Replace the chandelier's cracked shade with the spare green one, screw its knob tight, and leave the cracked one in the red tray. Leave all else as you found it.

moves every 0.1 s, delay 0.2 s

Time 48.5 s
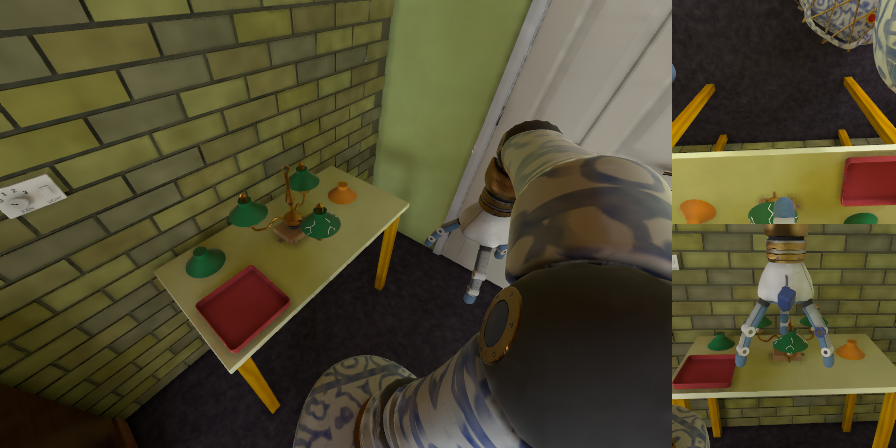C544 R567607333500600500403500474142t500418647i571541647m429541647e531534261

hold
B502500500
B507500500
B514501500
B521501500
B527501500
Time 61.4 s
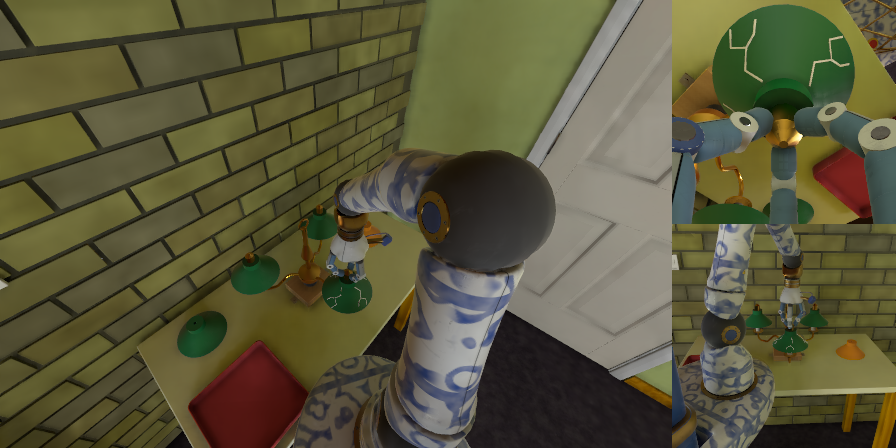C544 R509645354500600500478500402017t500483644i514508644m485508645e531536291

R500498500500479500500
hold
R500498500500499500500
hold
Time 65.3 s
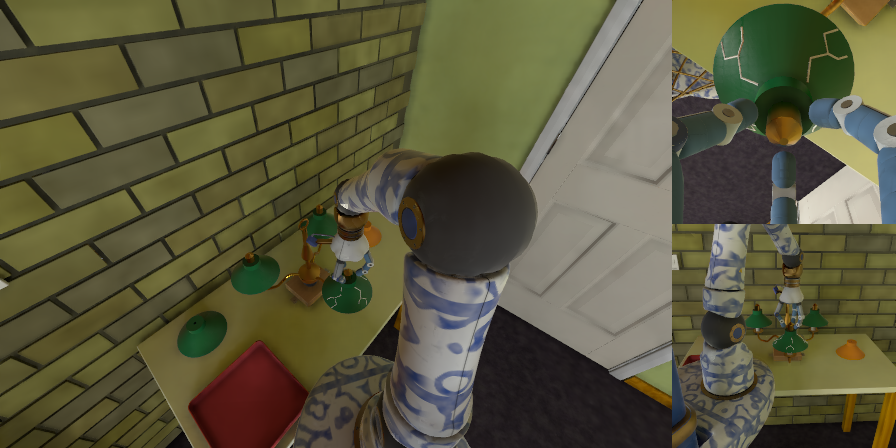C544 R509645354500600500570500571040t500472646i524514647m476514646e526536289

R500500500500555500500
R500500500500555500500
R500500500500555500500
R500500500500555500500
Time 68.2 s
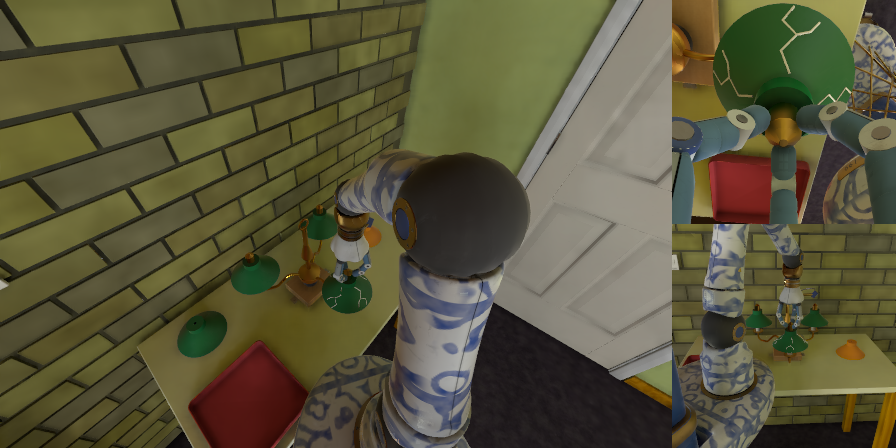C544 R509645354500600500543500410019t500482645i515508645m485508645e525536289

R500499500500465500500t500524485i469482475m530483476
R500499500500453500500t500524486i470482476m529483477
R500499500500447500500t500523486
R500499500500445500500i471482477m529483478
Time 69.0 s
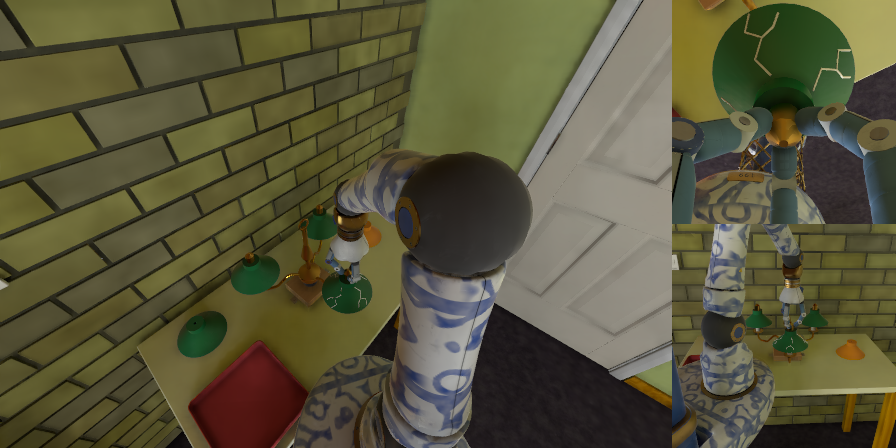C544 R509645354500600500600500502017t500483645i514508645m486508645e526536290

R500499500500445501500
R500499500500445500500
R500499500500445500500
R500499500500445500500
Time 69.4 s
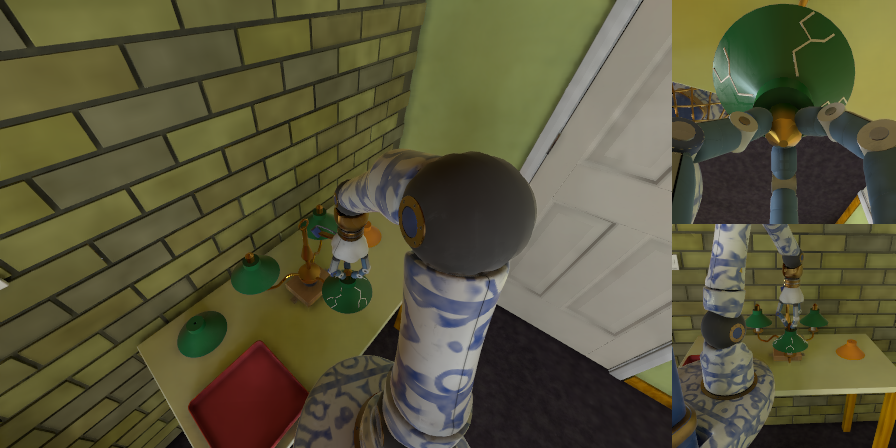C544 R509645354500600500568500573017t500483645i514508645m486508645e526536290

R500499499500445500500
R500499499500445500500
R500499500499445500500
R500498500499445500500
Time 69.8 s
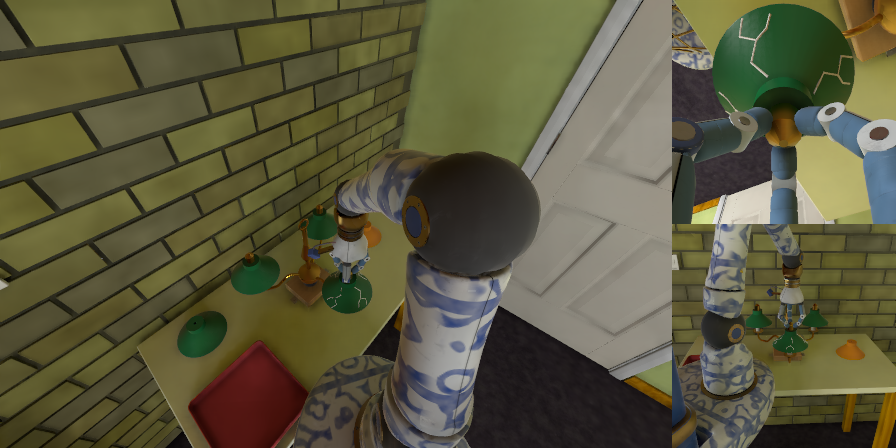C544 R509645354500600500496500600017t500483645i514508645m486508645e527536290

R500498500500445500500
R501498499500445500500
R501498499500444500500
R500498500500445500500t500522487m528483478
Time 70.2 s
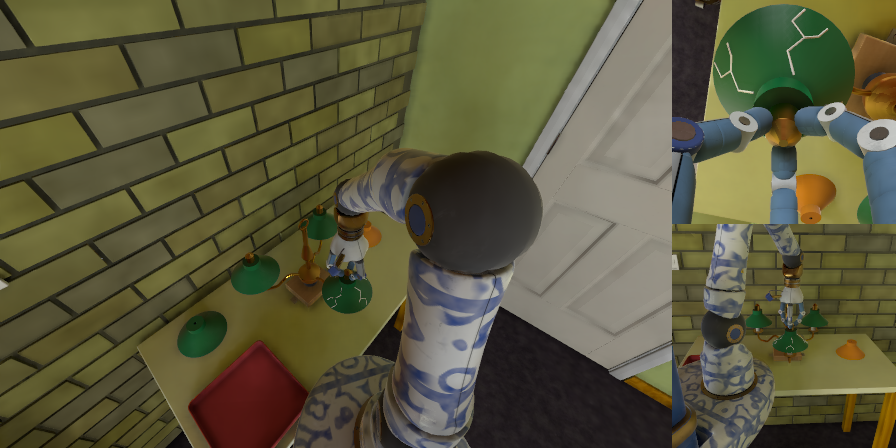C544 R509645354500600500433500575017t500483645i514508645m486508645e528536290

R500498500500445500500
R501498500500444500500
R501498500500445500500
R501498500500444500500e506501500
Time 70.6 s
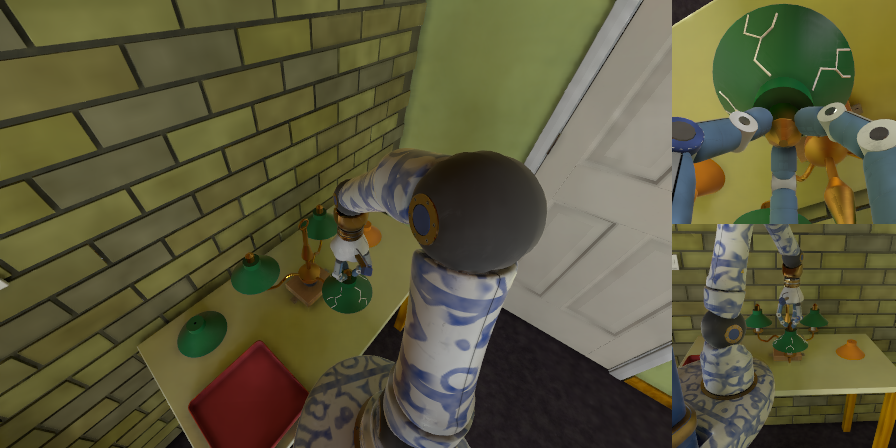C544 R509645354500600500400500495017t500483645i514508645m486508645e529536290

R501498500500444500500
R501498500500445500500
R500498500500445500500
R500498500500445500500
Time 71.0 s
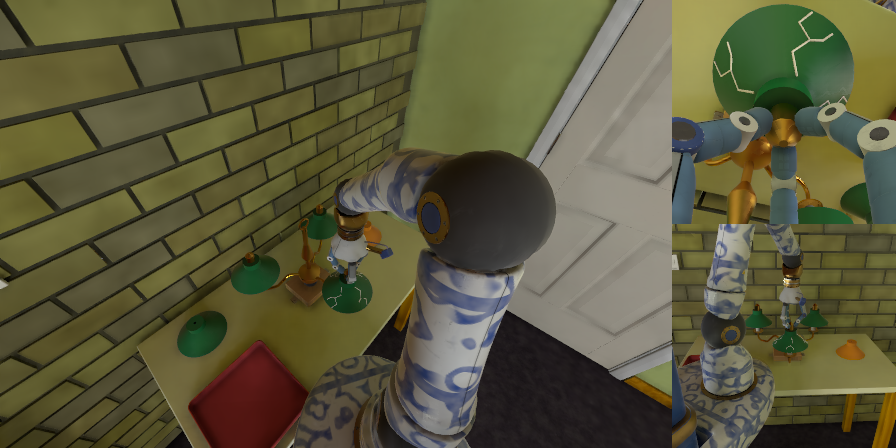C544 R509645354500600500434500424017t500483645i514509645m485508645e531536291

R500498500500449501500
R500498500500457501500
R500498500500470500500
R500498500500486500500
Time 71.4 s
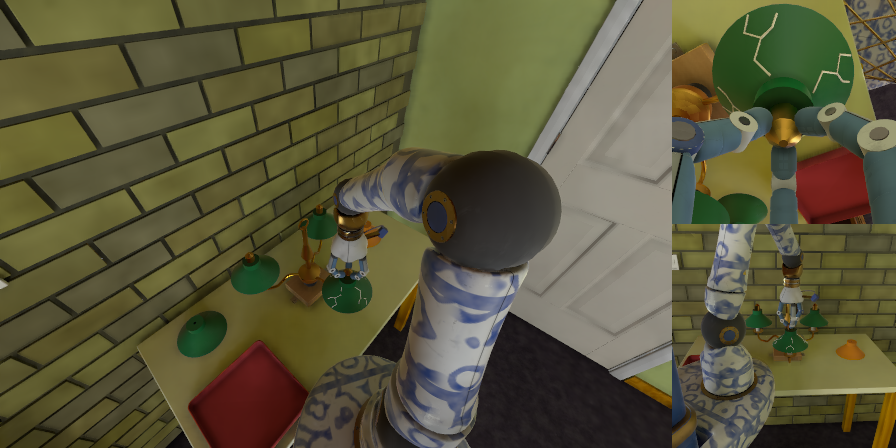C544 R509645354500600500504500400017t500483645i514508645m486508645e532536291

hold
hold
Rt500517491i478486484m523487485
R500498500501501500500t500506497i492495496m508495496
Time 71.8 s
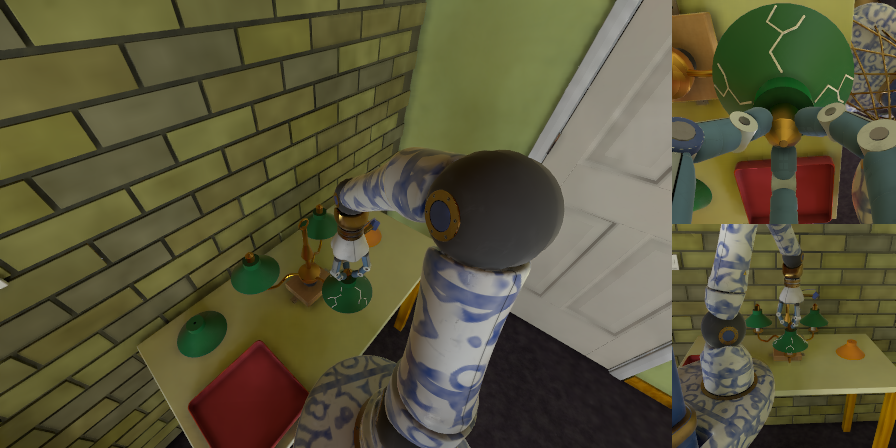C544 R509645354500600500523500403017t500483645i514508645m486508645e532536291

R500498500501502500500t500499500i501500500m499500500
R500498500500504500500t500499500i501501500m499500500
R500499500500515500500t500499500i501501500m499501500
R500499500500527500500t500498499i501501499m499501499
R500500500500540500500t500494500i506503500m495503500
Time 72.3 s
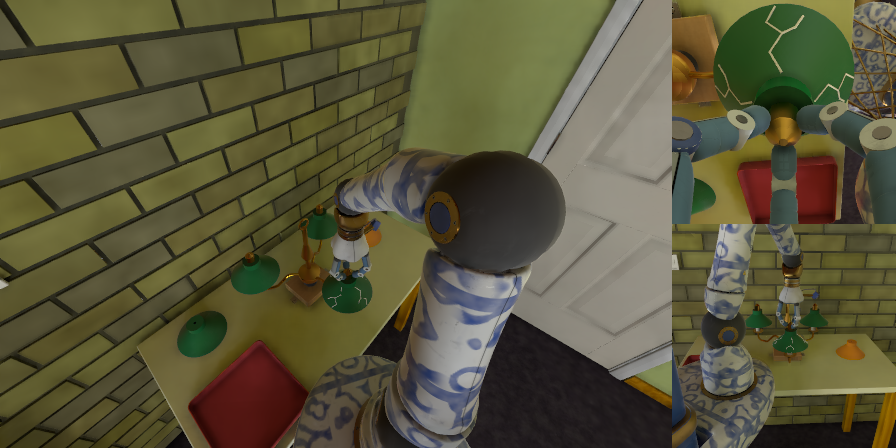C544 R509644354500600500518500402022t500481645i517510646m484510646e532536291

R501500500499550500500t500492501i507504501m493504501
R500500500499554500500
R500500500500556500500m496502501
R500500500500555499500t500499501
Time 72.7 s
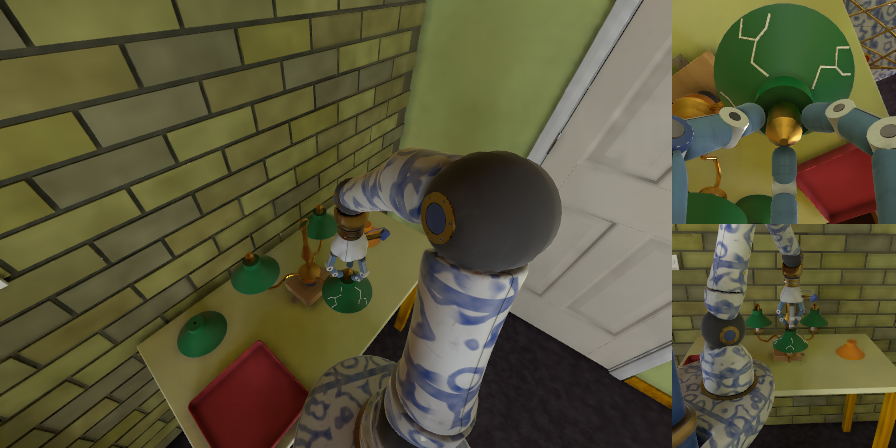C544 R509644354500600500458500409034t500474645i522513646m479512646e530536290

R500500500500555500500
R500500500500556500500
R500500500500556500500
R500500500500555500500
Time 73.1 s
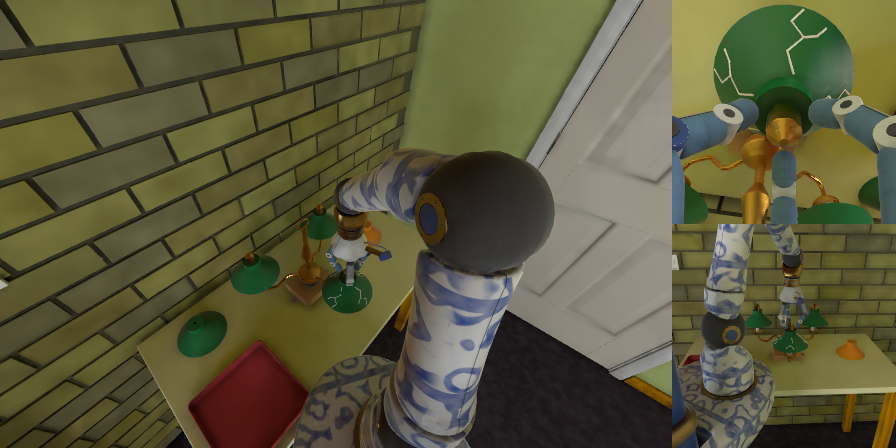C544 R509644354500600500406500466039t500472647i524514647m476514646e529536290

R500500500500554500500
R500500500500555500500
R500500500499555500500
R500500500499555500500
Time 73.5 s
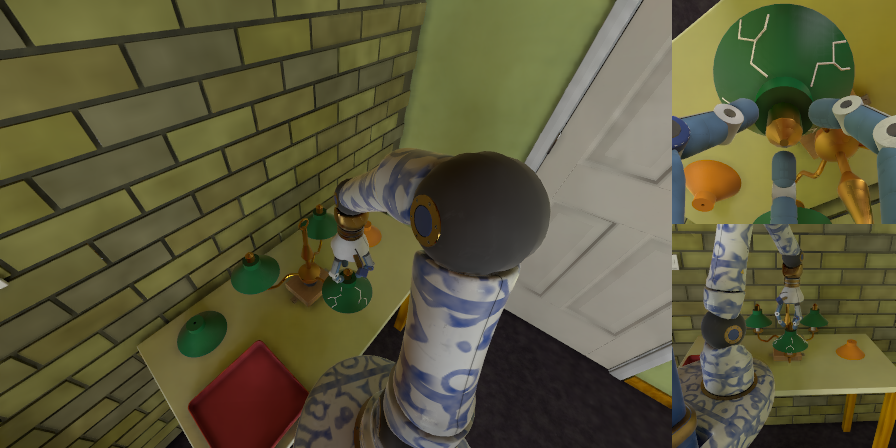C544 R509644354500600500410500544039t500472647i524514647m476514646e528536290

R500500500500555500500
R500500500500555500500
R501499500500555500500
R500500500500555500500
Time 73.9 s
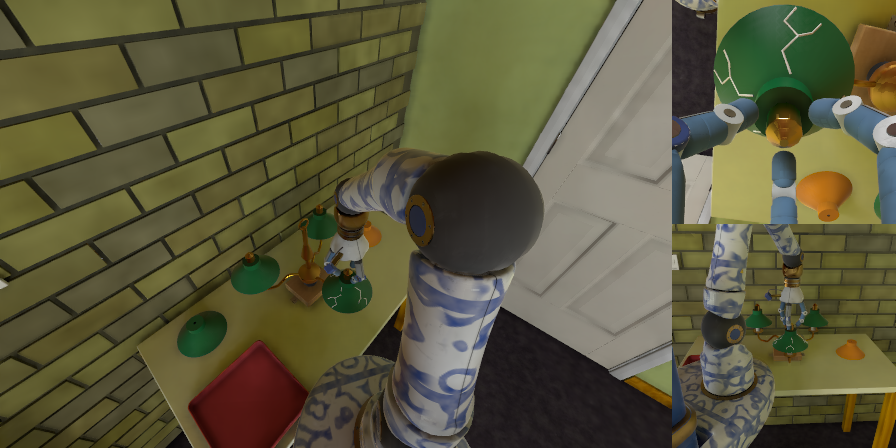C544 R509644354500600500468500595039t500472647i524514647m476514646e527536290

R500500500500556500500
R500500500500555500500
R500500500500555500500
R500500500500555500500
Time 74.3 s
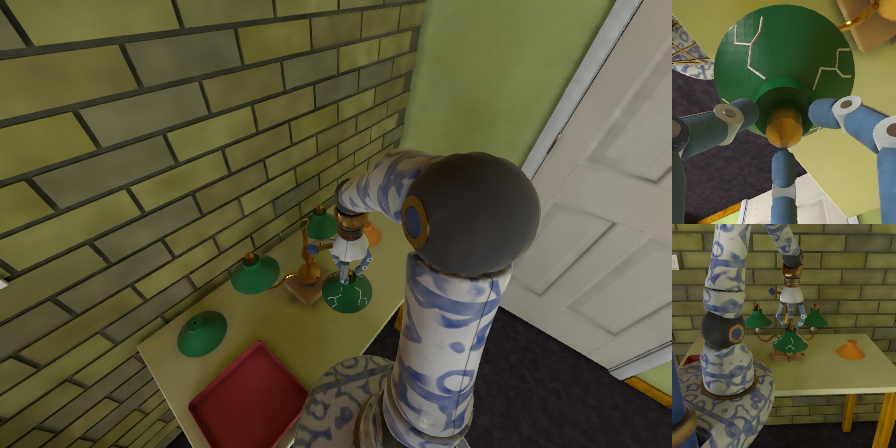C544 R509644354500600500546500589039t500472647i524514647m476514646e526536290

R500500500500555499500
R500499500500555499500
R500500500500555500500
R500500500500556500500
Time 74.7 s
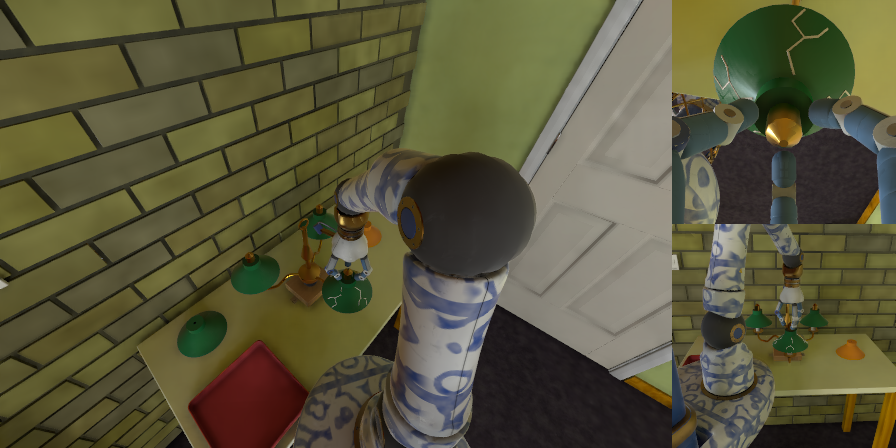C544 R509645354500600500596500530039t500472647i524514647m476514646e525536289

R500500499500555500500
R500500500500555500500
R500500500500554500500
R500500500500546500500
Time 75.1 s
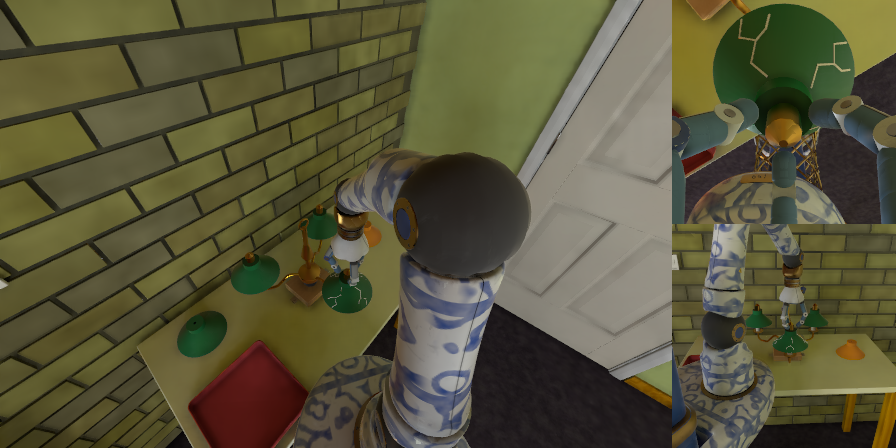C544 R509645354500600500588500452039t500472647i524514647m476514646e525536289

R500500500500536499500
R500499500500521499500
hold
hold
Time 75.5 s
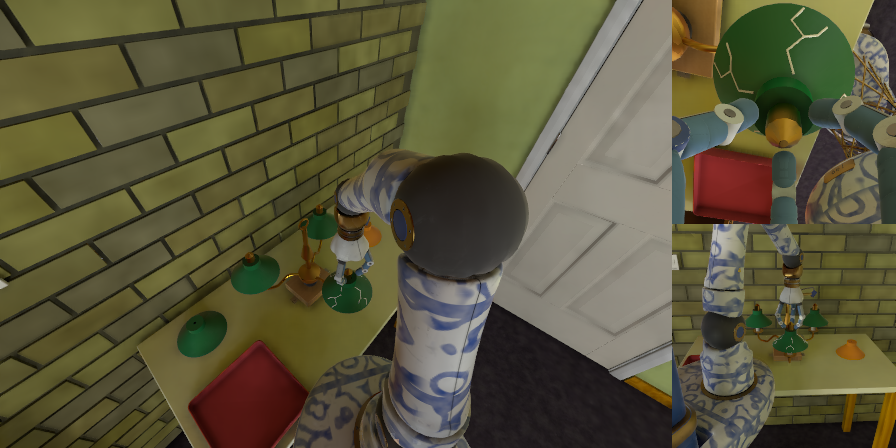C544 R509645354500600500545500411039t500472647i524514647m476514646e524536289

hold
Rt500506500i495497500m504497500
Rt500511500i491495500m509495500
Rt500508497i489494496m510494496
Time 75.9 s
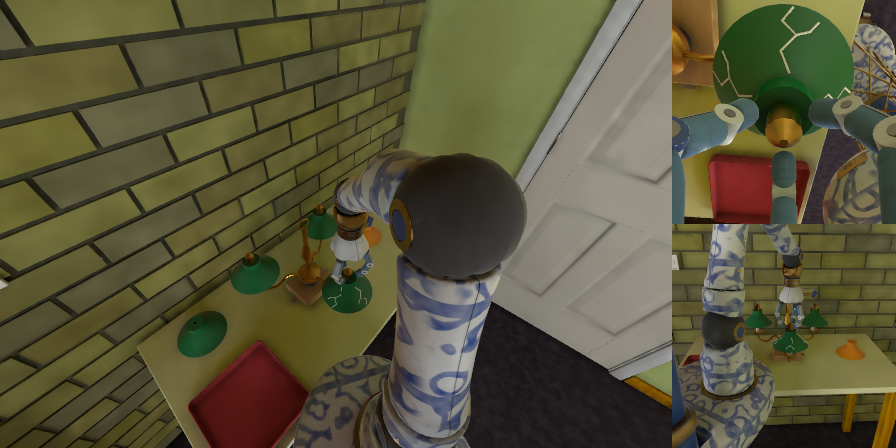C544 R509644354500600500543500410037t500473647i523513647m477513646e524536289

Rt500501500i499499500m501500500
Rt500499500i500500501m502499500
Rt500510497i489493495m511494496
Rt500522489i473485483m526485484
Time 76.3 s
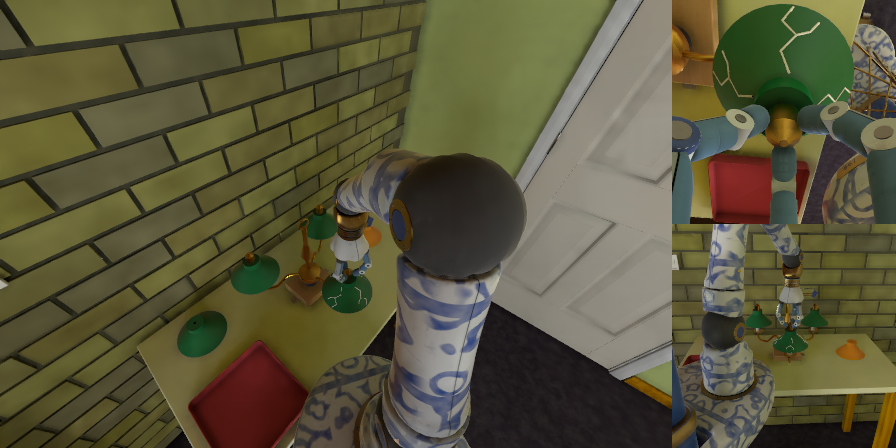C544 R509644354500600500543500410025t500479646i518510646m482510646e524536289

Rt500527484i468482475m531482476
R501500500500493500500t500520489i475486482m524486483
R501500500500479501500t500516492i479488486m520488487
R500499500500465501500t500515492i480488487m520489487
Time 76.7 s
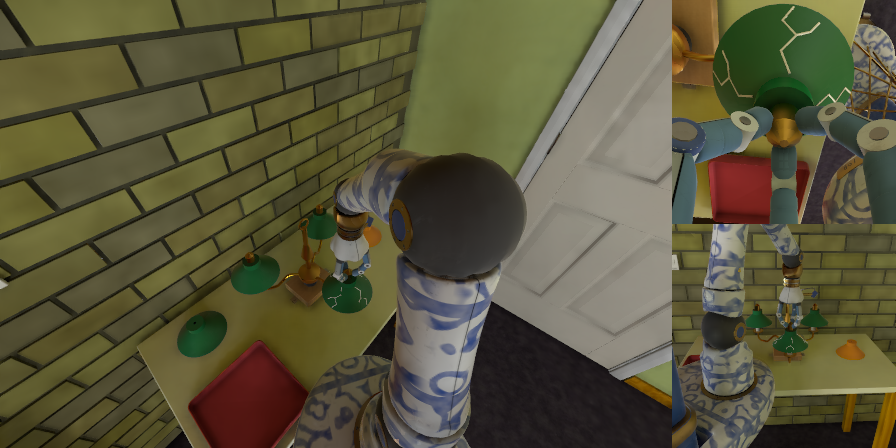C544 R509645354500600500546500411018t500483645i514509645m485508645e524536289

R500499500500454500500t500517491i478487485m522488485
R500499500500447500500t500519490i476486484m524487484
R500499500500445500500t500520489i475485482m526487482
R500499500500445500500e506499500
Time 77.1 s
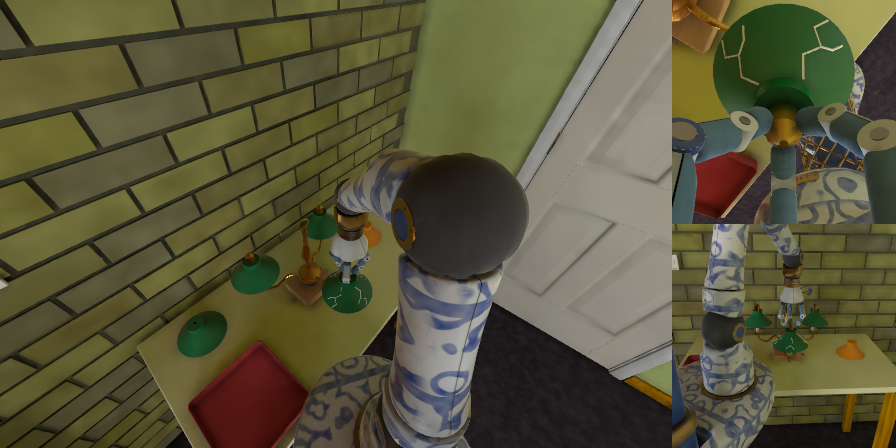C544 R509645354500600500584500445018t500483645i514509645m485508645e524536289

R500499500500444500500i476485483m525487483
R501499500500445501500
R500499500500445501500
R500499500500444500500t500519490i476486484m524487484
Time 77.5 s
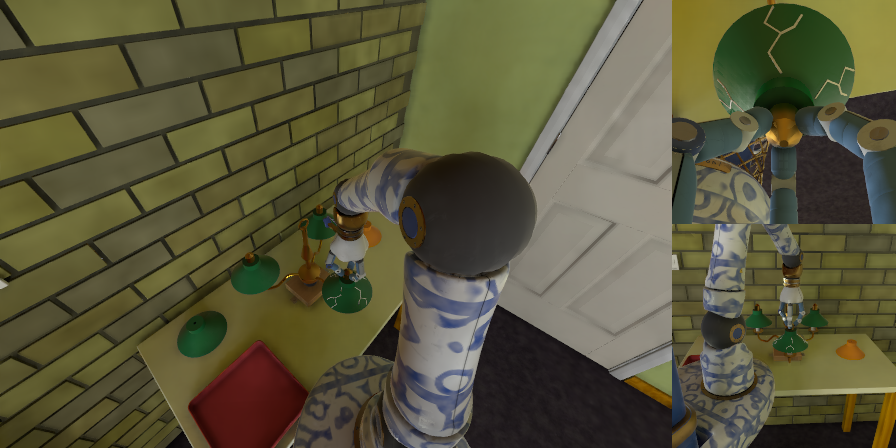C544 R509645354500600500595500531018t500483645i515508645m485508645e526536290

R500498500500444500500
R500498500500445500500
R500498500500445500500
R500498500500444500500
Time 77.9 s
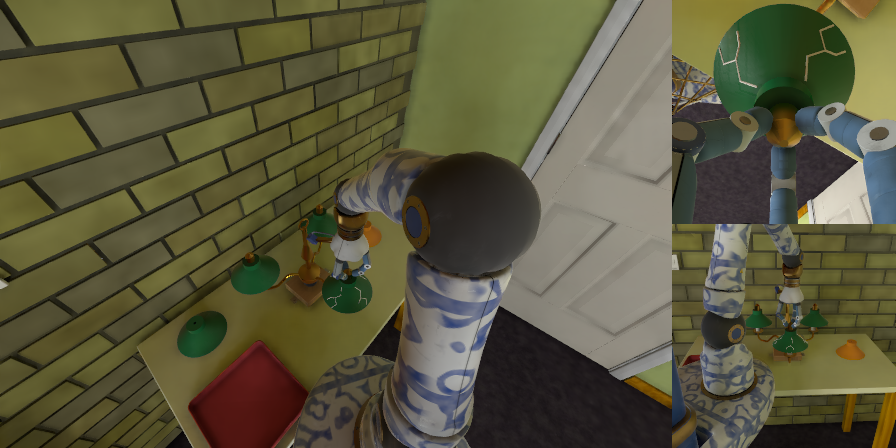C544 R509645354500600500545500589018t500483645i515509645m485508645e527536290

R500498500500444500500
R500498500500445500500
R500498500500444500500t500518490i477486484m524488484
R500498500500445500500
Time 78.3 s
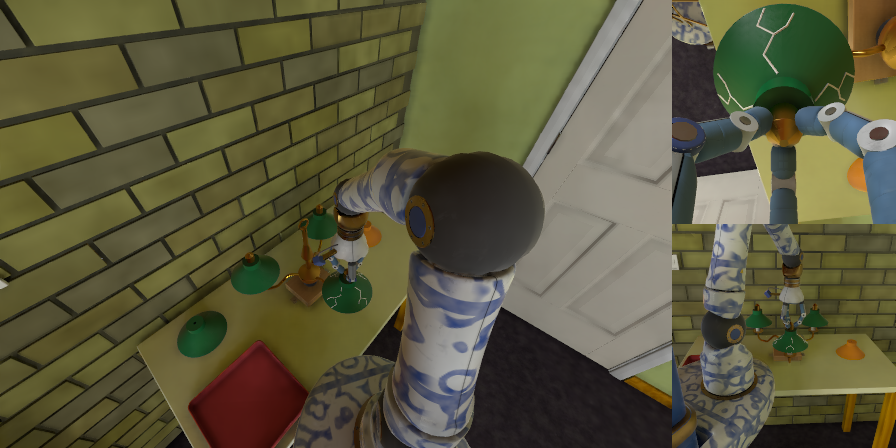C544 R509644354500600500467500594018t500483645i515509646m485508645e528536290

R500498500500445500500
R500498500500444500500
R500498500500444500500
R500498500500444500500
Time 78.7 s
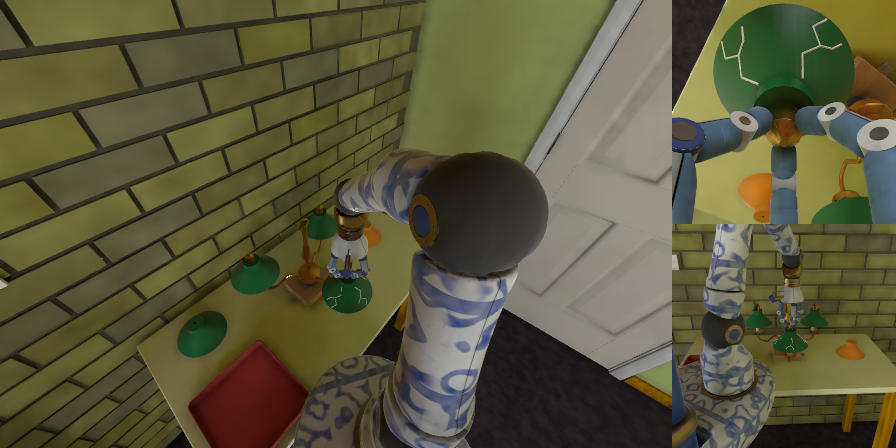C544 R509644354500600500410500543018t500483645i515508646m485508645e528536290

R500497500500445500500
R500497500500445500500
R500497500500444500500
R500497500500444500500
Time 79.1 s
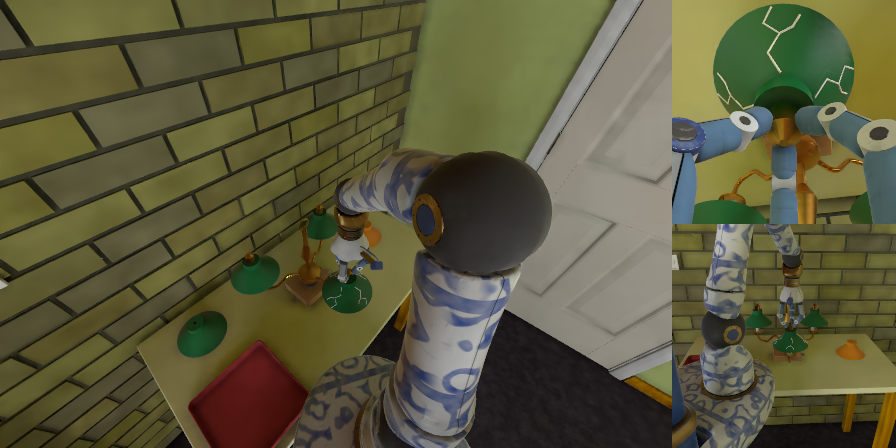C544 R509644354500600500406500465018t500483645i515508646m485508645e529536290

R501497500500444500500
R500497500500445500500
R500497500500445500500
R500497500500449500500
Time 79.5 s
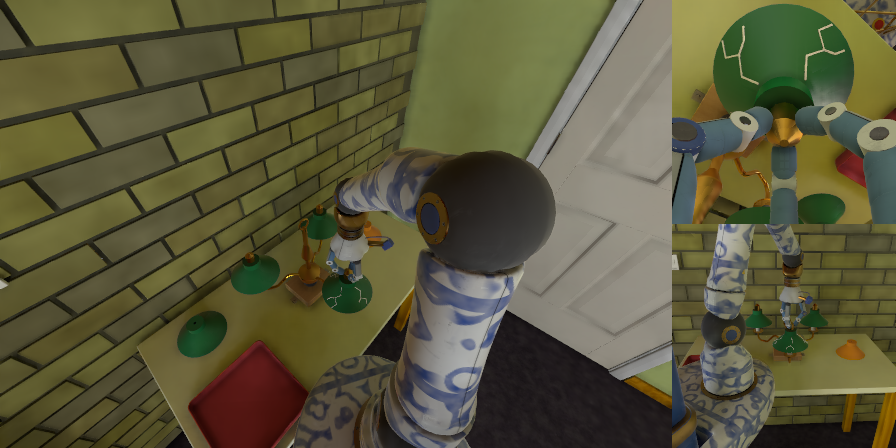C544 R509644354500600500460500408018t500483645i515509646m485508645e530536291

R500497500500458500500
R501497500500471501500e506500499
R500497500500486501500
hold
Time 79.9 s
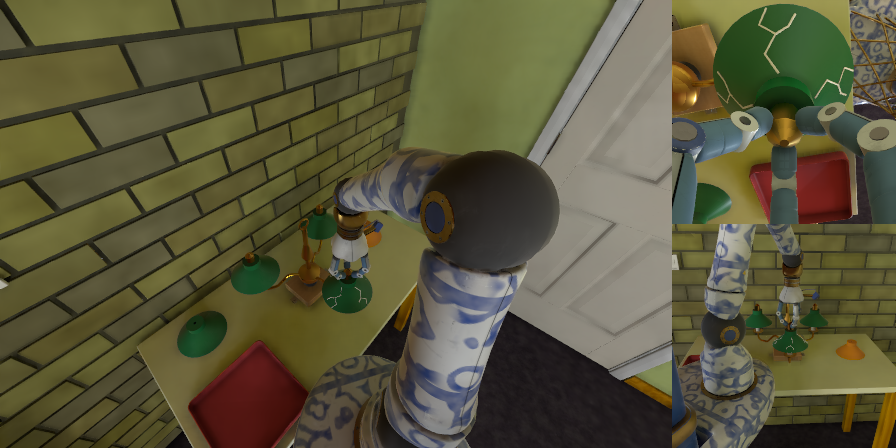C544 R509644354500600500516499401018t500483645i515509646m485509645e531536291

hold
R500497500501501500500t500514493i482490489m519491489
R500497500501502500500t500505498i493496497m507497497
R500497500500502500500t500499500i501500500m499500500
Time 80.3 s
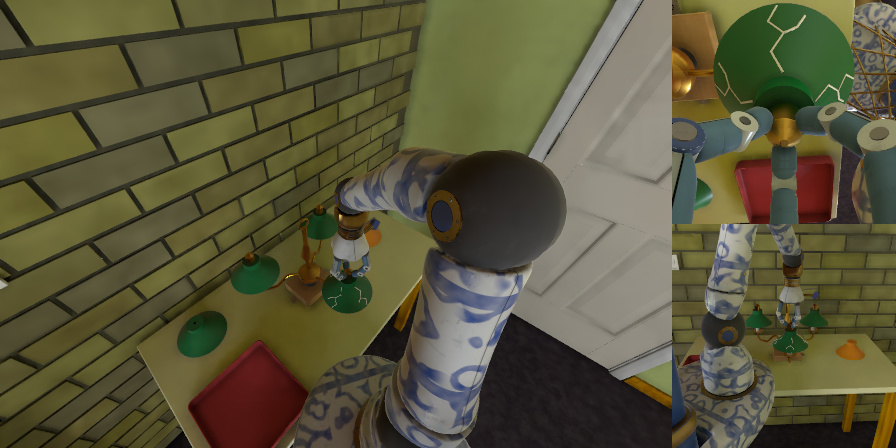C544 R509644354500600500523500403018t500483645i515509646m485509645e532536291

R501497500500504500500t500499500i501501500m499500500
R501498499500514500500t500498499i501501499m499500499
R500500499500527500500t500498499i501501499m499501499
R500500500499541500500t500494500i505503500m495503500
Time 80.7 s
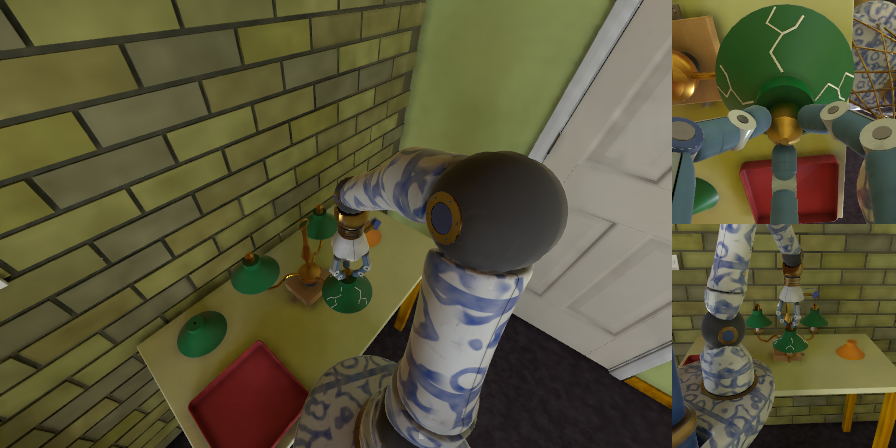C544 R509644354500600500517500402022t500481646i517510646m483510646e532536290

R500500500499550500500t500492501i507504501m492504501
R500500500500554500500
R500500500500555499500m496502501
R500500500500555500500i502501500
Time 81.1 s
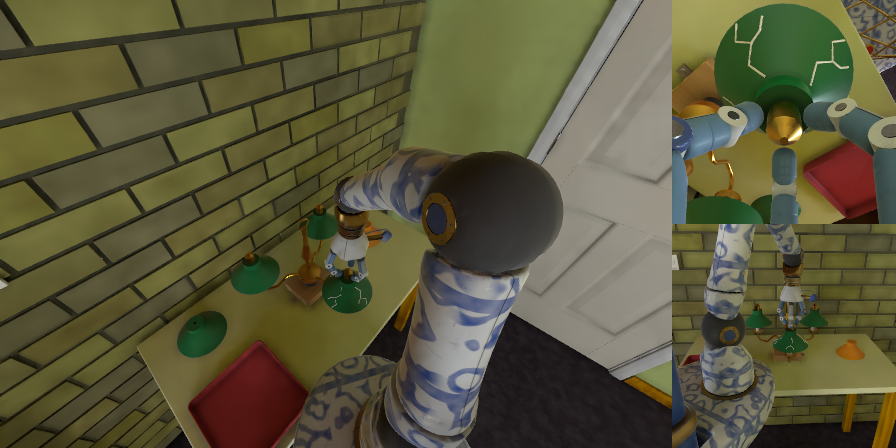C544 R509644354500600500449500414036t500474646i522513646m477513646e531536290

R500500500500556500500
R500500499500556500500
R500500500499555500500
R500500500500555500500
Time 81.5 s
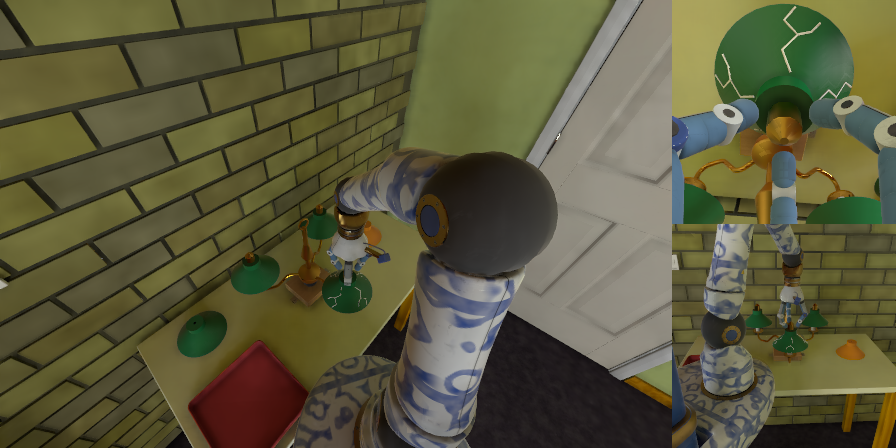C544 R509644354500600500403500476040t500472646i524514646m476514647e529536290

R500500500500555500500
R500500500500555500500
R500500500500556500500
R500500500500555500500
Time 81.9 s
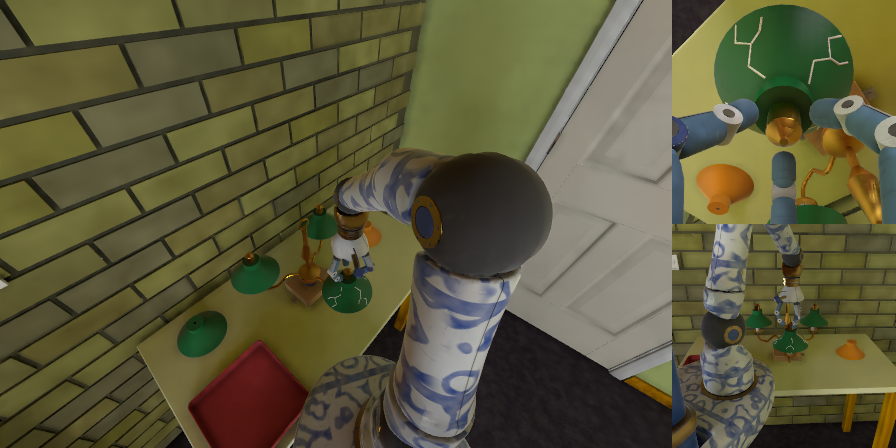C544 R509644354500600500415500553040t500472646i524514646m476514647e528536289

R500500500500555500500
R500500500500556500500
R500500500500555500500
R500500500500555500500
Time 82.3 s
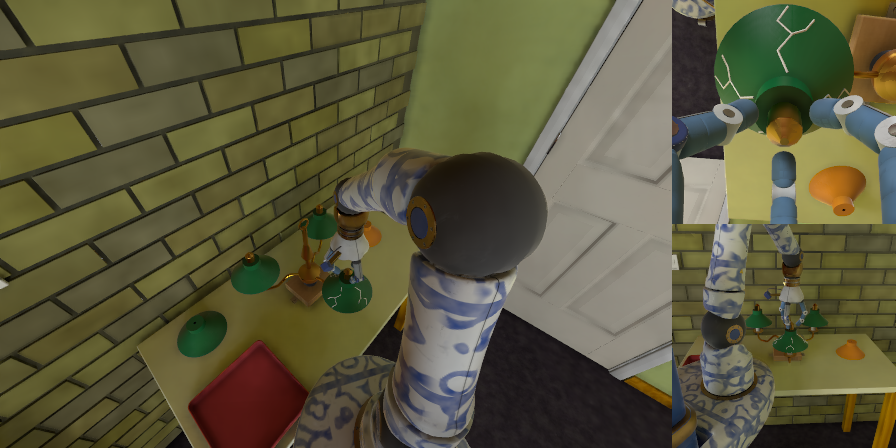C544 R509644354500600500468500595040t500472646i524514646m476514647e528536289

R500500500500556500500
R501500500500556500500
R500500500500555500500
R500500500500554500500
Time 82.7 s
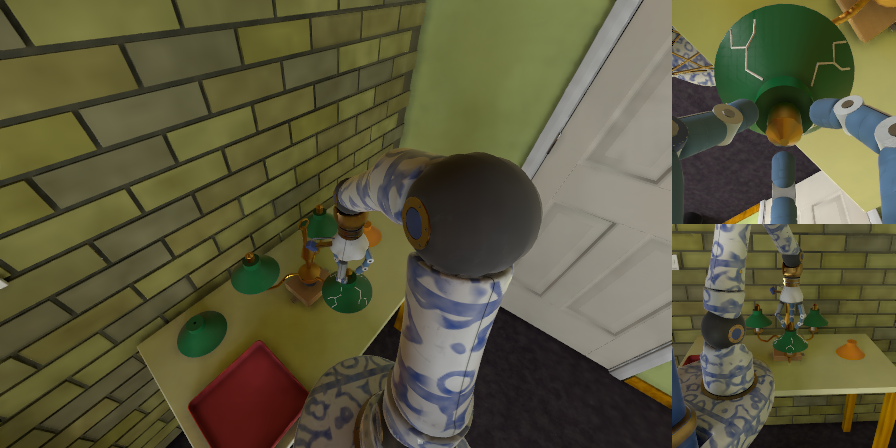C544 R509644354500600500546500589040t500472646i524514646m476514647e527536289

R500500500500555500500
R500500500500555500500
R500500500500555500500
R500500500500555500500
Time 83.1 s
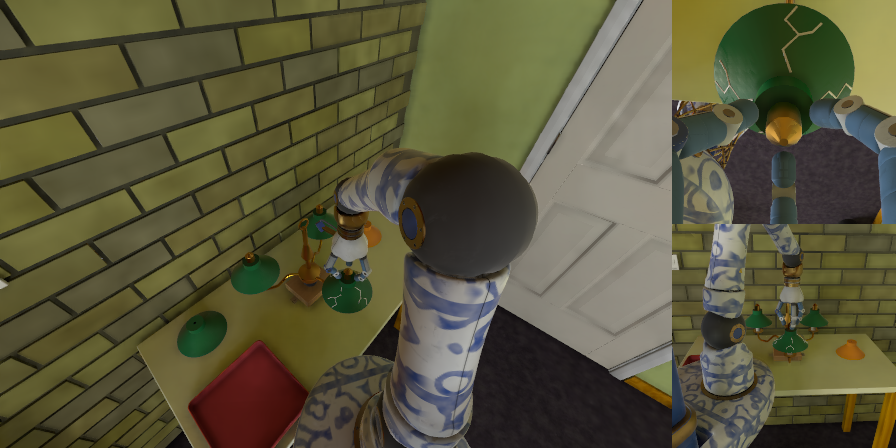C544 R509644354500600500598500520040t500472646i524514646m476514647e526536289

R500500500500556500500
R500500500500556499500
R500500500500554499500
R500500500500546500500
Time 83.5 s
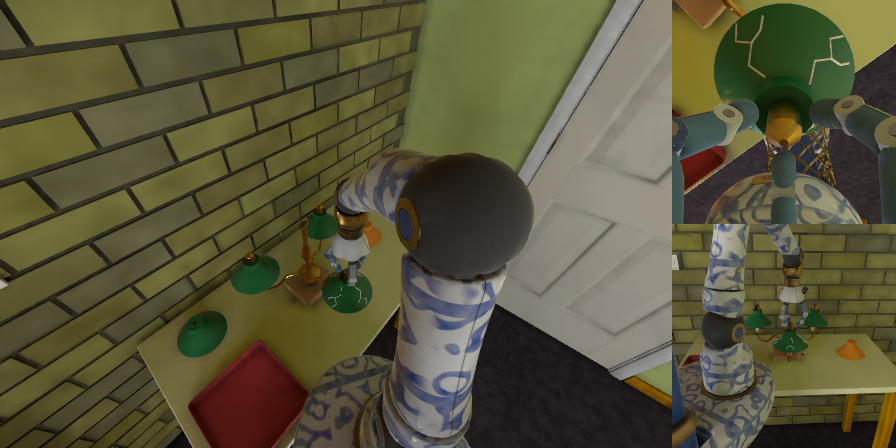C544 R509644354500600500583500444040t500472646i524514646m476514647e525536289

R501500500500536500500
R500500500500521500500
hold
hold
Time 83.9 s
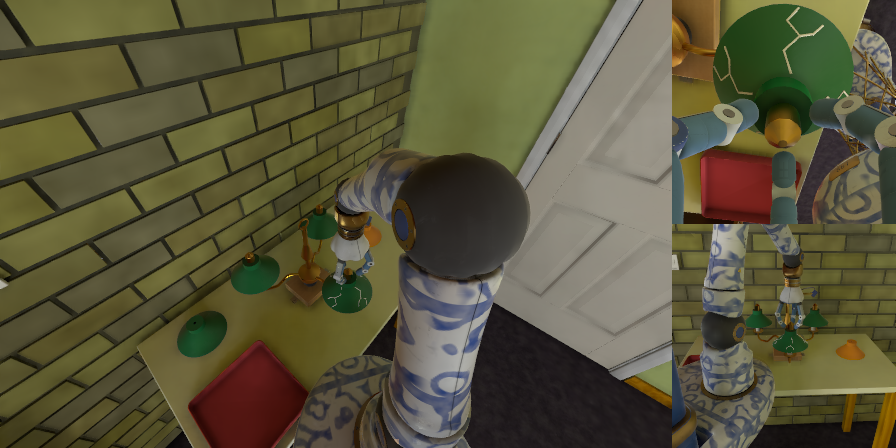C544 R509644354500600500545500411040t500472646i524514646m476514647e524536289

hold
Rt500504501i496497501m505497500
Rt500510501i491495501m510494500
Rt500504500i496498499m505498499
Rt500514494i481489491m519489491
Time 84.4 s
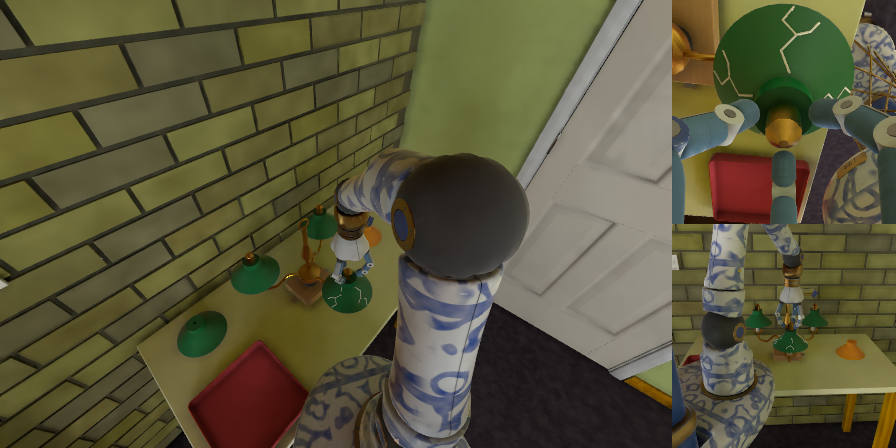C544 R509644354500600500543500410032t500476647i521512647m479512647e524536289

Rt500504500i496498500m503498500
Rt500509497i489493495m511493495
Rt500518491i478487486m523487485
Rt500526484i469482475m532482474
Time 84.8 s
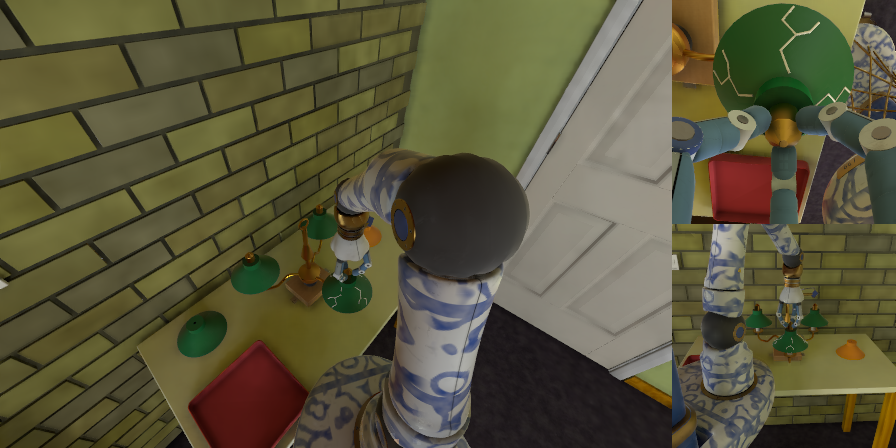C544 R509644354500600500543500410020t500482646i515509646m484509646e524536289

R500500500500493500500t500522487i473484480m528484479
R500500500500479500500t500520489i474486482m526485482
R500499500500465500500i475486483m525485483
R500499500500454500500t500519490i476487483m524486483
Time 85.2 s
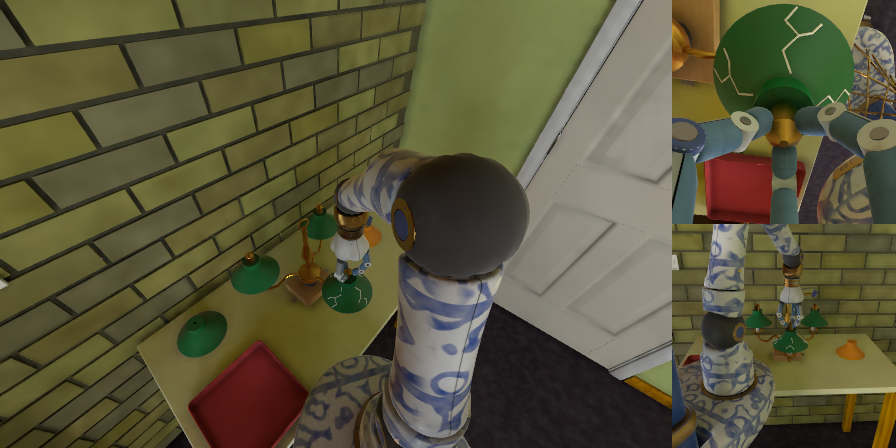C544 R509644354500600500554500416018t500483645i514508645m485509645e524536289

R500499499500447500500t500518490i476487484m524486484
R500499499500445500500i477487484
R500499500500444500500
R500499500500445501500
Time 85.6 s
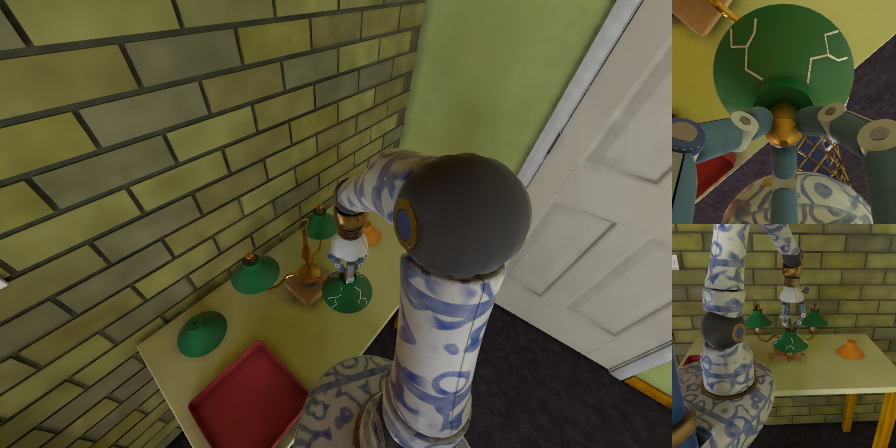C544 R509644354500600500593500463018t500483645i514508645m485509645e525536289

R501499500500444501500e506500501
R501500500500445500500
R500500500500446500500
R500499499500445500500
